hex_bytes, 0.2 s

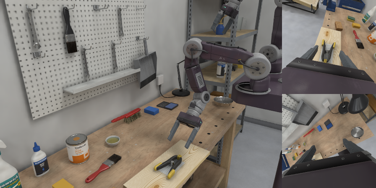R 498 113 1423, -41 91 11, 80 29 53, 110. L 159 576 867, -53 64 -56, -73 -1 68, 86. Camera 710, -1 35 94, 100 3 0

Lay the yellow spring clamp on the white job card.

8028038018008008000008677FE68B800800800387
